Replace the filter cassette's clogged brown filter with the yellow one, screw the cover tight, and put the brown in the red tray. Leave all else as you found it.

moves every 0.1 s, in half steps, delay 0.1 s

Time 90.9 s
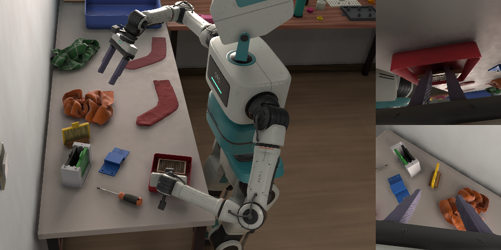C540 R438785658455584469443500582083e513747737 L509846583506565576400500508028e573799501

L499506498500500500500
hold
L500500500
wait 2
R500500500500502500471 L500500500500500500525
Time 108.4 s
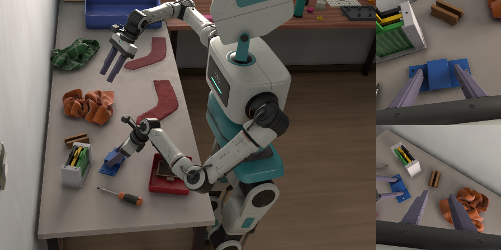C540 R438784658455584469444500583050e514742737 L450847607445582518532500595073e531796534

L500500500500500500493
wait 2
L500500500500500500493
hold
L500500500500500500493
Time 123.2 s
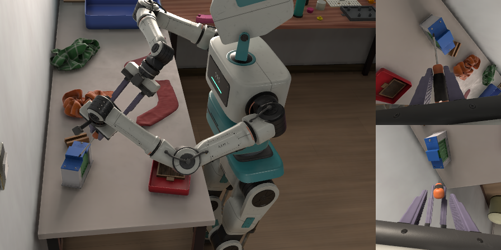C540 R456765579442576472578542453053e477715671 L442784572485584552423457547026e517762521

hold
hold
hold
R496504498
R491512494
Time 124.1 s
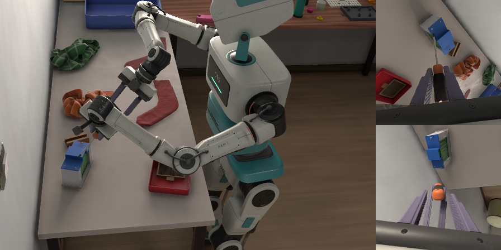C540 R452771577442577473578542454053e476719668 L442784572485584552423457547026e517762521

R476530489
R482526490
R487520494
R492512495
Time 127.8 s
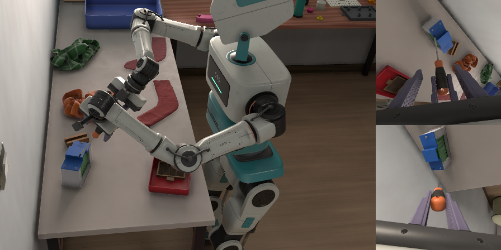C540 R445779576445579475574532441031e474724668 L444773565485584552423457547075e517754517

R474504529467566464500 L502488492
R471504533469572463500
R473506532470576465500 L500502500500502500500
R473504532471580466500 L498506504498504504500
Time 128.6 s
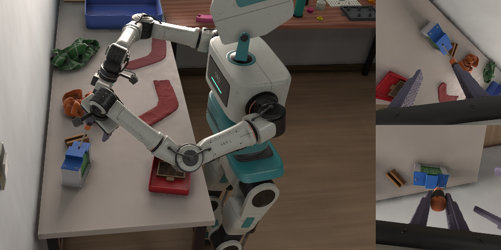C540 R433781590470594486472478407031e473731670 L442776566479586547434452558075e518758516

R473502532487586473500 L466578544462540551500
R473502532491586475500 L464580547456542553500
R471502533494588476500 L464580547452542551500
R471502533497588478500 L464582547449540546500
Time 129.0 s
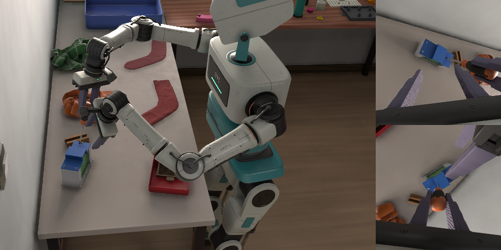C540 R427782597484598493417483447031e473731665 L434793576457585531476456587075e520767517

R474502529500582481500 L466576544448538541500
R477500527502574484500 L472566537454532535500
R483498521501558487500 L478548529463524527500
R489498512502538492500 L486532519473516518500
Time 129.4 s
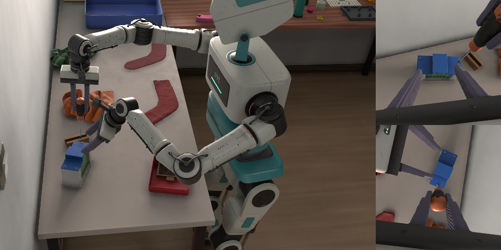C540 R422782603497600499400497504031e474731657 L428809586438577515510489599075e520771523

R493500507502520496500 L492518510485508510500
R498500504502508499500 L497508502
L500502500500500500500
R500498500 L500498500
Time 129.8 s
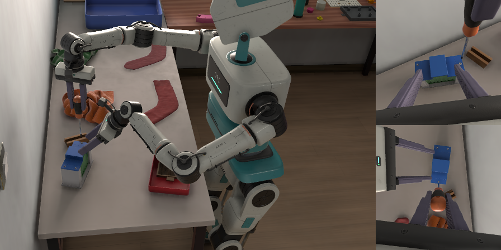C540 R420782605501600500402501519031e474730655 L426812587434574510516500599075e519772524

hold
hold
L500500500
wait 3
R500498500500484500500 L494508502
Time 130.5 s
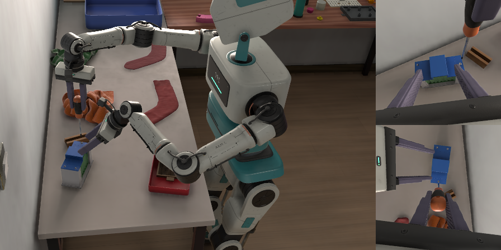C540 R420782605500600500402500518031e474730655 L426812588434575511516500599075e519772524

R500498500500466500500 L484518501
R500500500500440500500 L475530502
R500500500500418500500 L466536503500498500500
R501500502500406500500 L467536505
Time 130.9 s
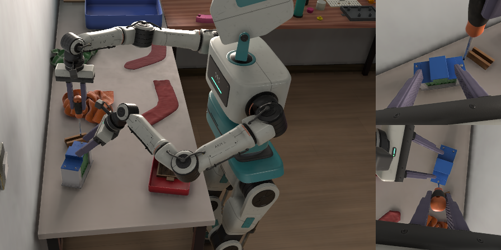C540 R420782605500600500401500483031e474730655 L422817588434575510516500599075e518773529

R500500500500400500500 L473532503
R500502500500396500500 L482522502
R502502499500396500500 L491510501
R500500500500398500500 L496504501
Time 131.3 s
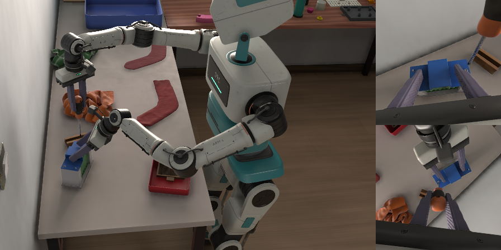C540 R420783605500600500441500419031e474730655 L416823589434575510515500599075e517774533

R500500500500398500500
R500500500500400500500
R500500500500408500500
R500500500500432500500
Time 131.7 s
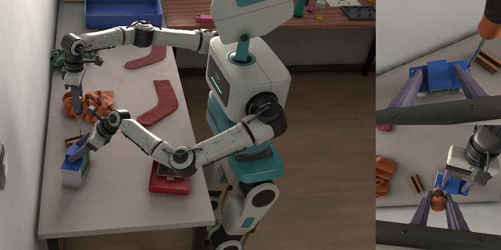C540 R420783605500600500513500401031e474730655 L416824589434575510515500599075e517774533

R500500500501456502500
R500500500501478502500
R500498500500494500500
hold
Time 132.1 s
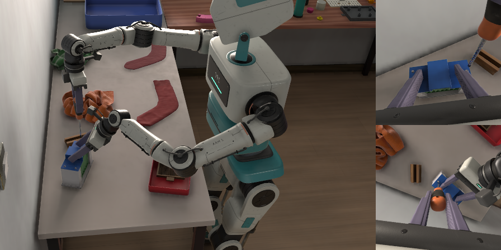C540 R420783605500600500541500409031e474731655 L416823589434575510515500599075e517774533

hold
L500500500500500500493
hold
L501498502500500500493
hold
L500500500
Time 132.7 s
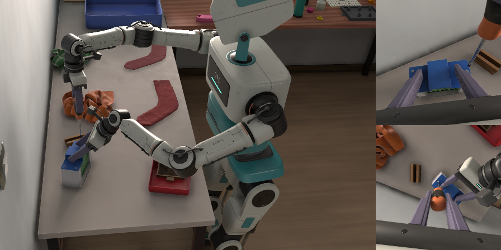C540 R420783605500600500541500409031e474730655 L416823589434575510515500599068e517774533

L500500500500500500493
hold
L500500500500500500493
L500500500500500500493
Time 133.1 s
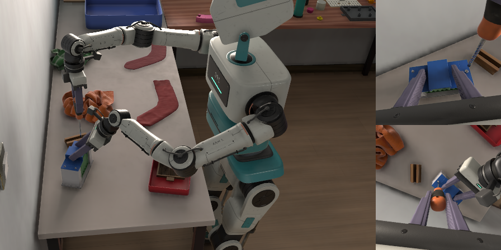C540 R420783605500600500541500409031e474730655 L416823589434575510515500599061e517774533

hold
L500500500500500500493
hold
L500500500500500500493
hold
L502500499500500500493
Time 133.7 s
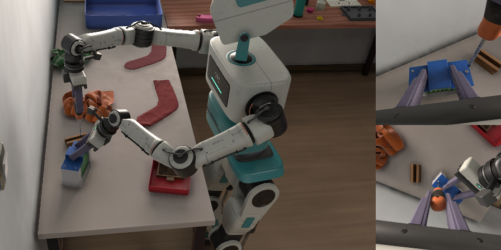C540 R420783605500600500541500409031e474730655 L416823589434575510515500599054e517774533

hold
L500500500500500500493
hold
hold
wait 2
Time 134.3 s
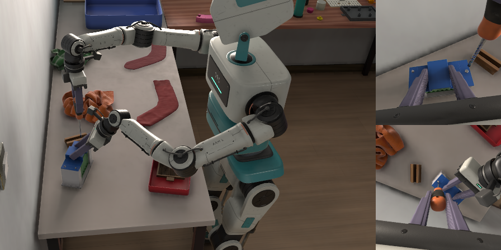C540 R420783605500600500541500409031e474730655 L416823589434575510515500599048e517774533

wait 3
R501506502
R502514503
R501518504
R499518503
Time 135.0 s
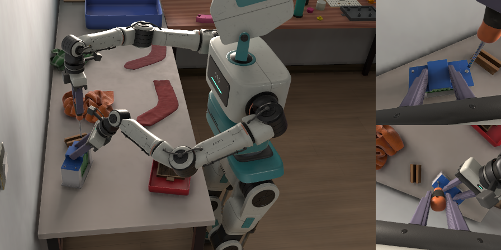C540 R421785605500600500541500409031e474732657 L416823589434575510515500599048e517774533

R500516500
R502514499
R502512499
R500510500
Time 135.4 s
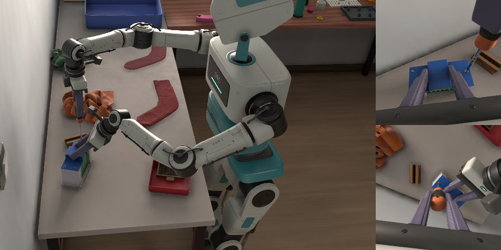C540 R421789605500600500541500409031e473734658 L416823589434575510515500599048e517774533

R500506500
R500506500500504500500
R500504500500528500500
R500504500500556500500
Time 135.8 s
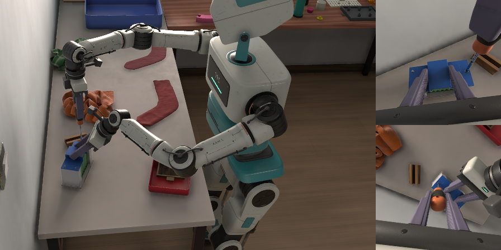C540 R421790605500600500537500407031e473734658 L416823589434575510515500599048e517774533

R502504499500582500500
R502504499500602500500
R502504499499610498500
R500504500499612498500
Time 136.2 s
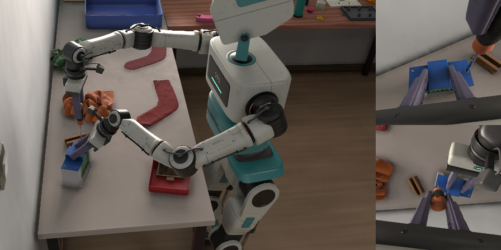C540 R421790605500600500472500404031e473734658 L416823589434575510515500599048e517774533

R502504499500612500500
R501504497500612500500
R501504497500612500500
R499504498500612500500
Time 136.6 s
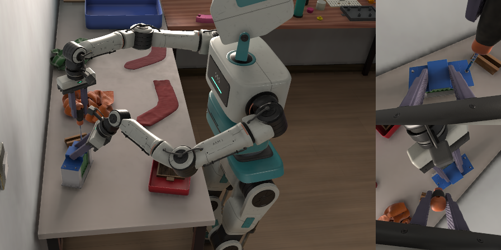C540 R421790605500600500409500458031e473734657 L416823589434575510515500599048e517774533

R499504498498610501500
R500504500498612501500
R499504498500612500500
R497504499499612498500
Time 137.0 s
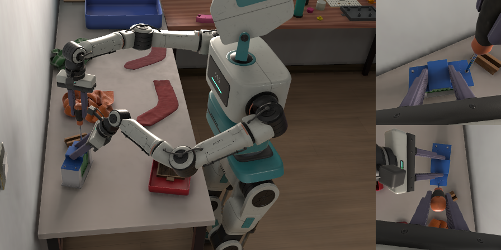C540 R421790605500600500409500541031e473734657 L416823589434575510515500599048e517774533

R499504498500612500500
R500504500498612501500
R498504501498610501500
R498504501499610498500
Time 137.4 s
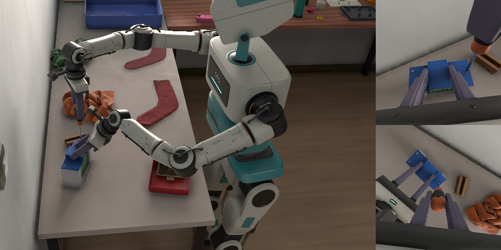C540 R420790605500600500471500596031e473735657 L416823589434575510515500599048e517774533

R497504499500612500500
R500504500500612500500
R498504501500612500500
R498504501500612500500
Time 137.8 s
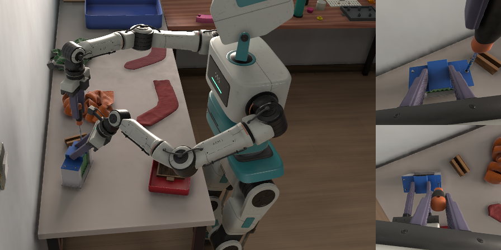C540 R420790605500600500552500585031e473735656 L416823589434575510515500599048e517774533

R501504502500612500500
R501504502498612501500
R501504502500610500500
R500502500500608500500
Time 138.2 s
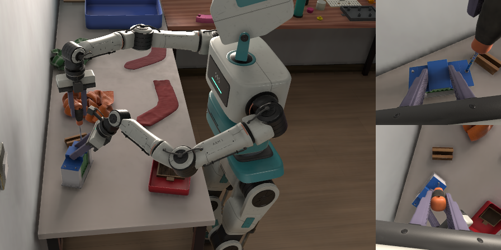C540 R420791605500600500599500516031e473735657 L416823589434575510515500599048e517774533

R500502500500592500500
R501502502500570500500
R501502502500540500500
hold
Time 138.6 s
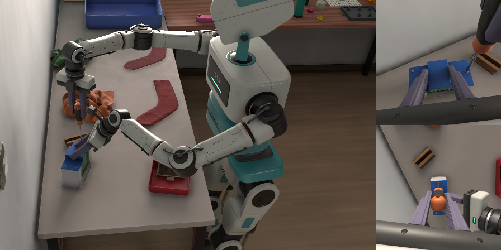C540 R420791605500600500590500456031e473735658 L416823589434575510515500599048e517774533

hold
R500496500500488500500
R500490500500474500500
R498488501500456500500
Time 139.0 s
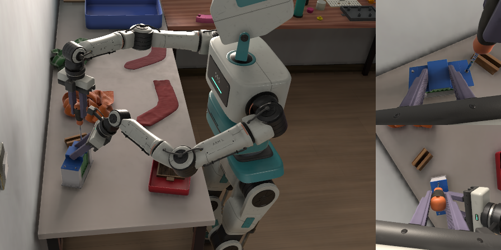C540 R420790605500600500591500459031e473735658 L416823589434575510515500599048e517774533

R499494498500438500500
R499498498500416500500
R499498498500398500500
R499498498500388500500
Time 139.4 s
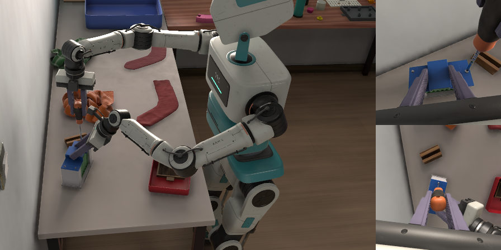C540 R420789605500600500599500513031e473734657 L416823589434575510515500599048e517774533

R501500497500386500500
R501500497500388500500
R499498498500388500500
R499498498500388500500
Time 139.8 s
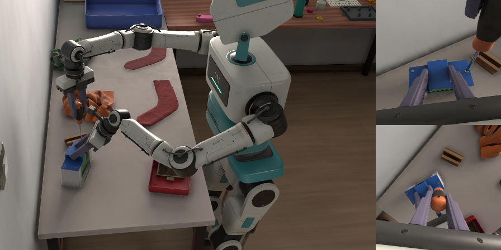C540 R420789605501600500555500584031e473734656 L416823589434575510515500599048e517774533

R502498499498386501500
R502498499498386501500
R502500499500388500500
R502500499500388500500
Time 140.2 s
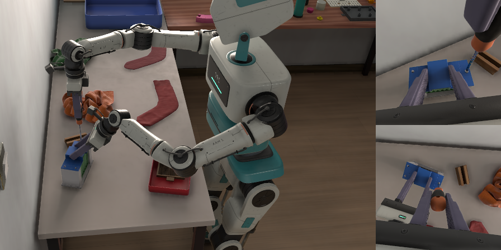C540 R420789605500600500472500596031e473734656 L416823589434575510515500599048e517774533

R503498501500388500500
R501498502500388500500
R501498502500386500500
R502498499500386500500
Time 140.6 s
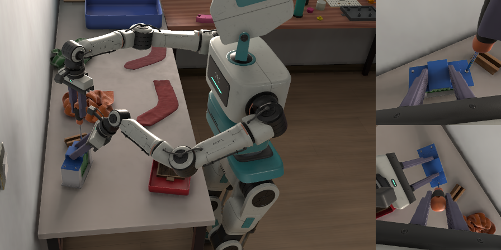C540 R420789605500600500409500541031e473734657 L416823589434575510515500599048e517774533

R503498501500388500500
R501500502500388500500
R499500503500388500500
R501500502500386500500
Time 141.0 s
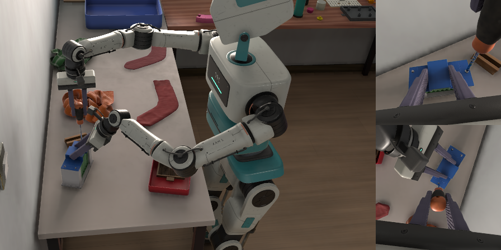C540 R421789605500600500410500457031e473734657 L416823589434575510515500599048e517774533

R501498502500390500500
R501498502500406500500
R500498500501428502500
R500498500501460502500
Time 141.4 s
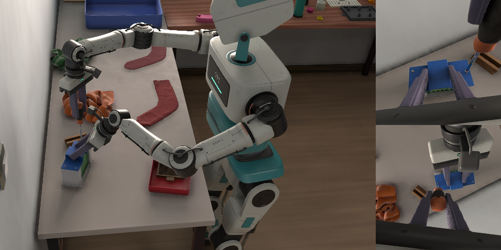C540 R421789605500600500464500407031e473734658 L416823589434575510515500599048e517774533

R500498500500488500500
hold
R500500500
hold
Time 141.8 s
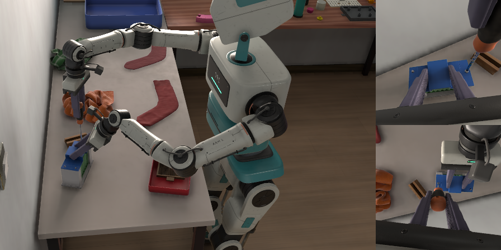C540 R421789605500600500475500403031e473734658 L416823589434575510515500599048e517774533

hold
R500506500
R499514503500504500500
R499512503500528500500
R500508500500558500500
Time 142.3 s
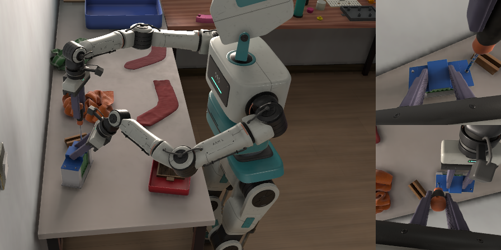C540 R421790605500600499471499404031e473734658 L416823589434575510515500599048e517774533

R500508500500586500500
R500508500500606500500
R499508498500616500500
R499508498500616500500
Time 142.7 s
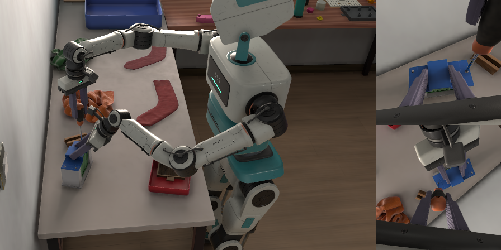C540 R421791605500600500417499445031e473734658 L416823589434575510515500599048e517774533

R499508498500616500500
R497506499499616498500
R498506501499616498500
R500506500500616500500
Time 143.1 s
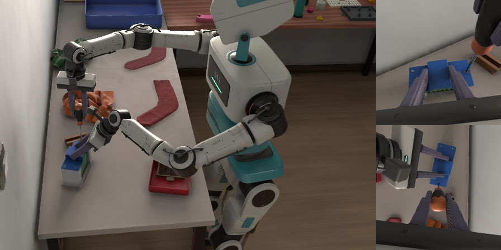C540 R420791605500600500404500529031e473734657 L416823589434575510515500599048e517774533

R500506500500616500500
R497506499500616500500
R497506499500616500500
R498506501500616500500
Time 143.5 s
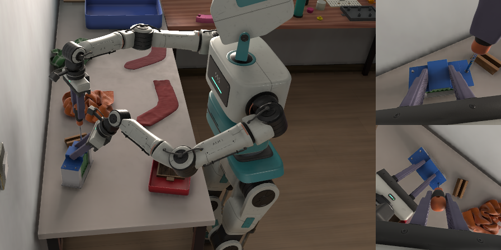C540 R420791605500600500461500592031e473735657 L416823589434575510515500599048e517774533

R498506501500616500500
R498506501500616500500
R498506501500614500500
R498506501500614500500
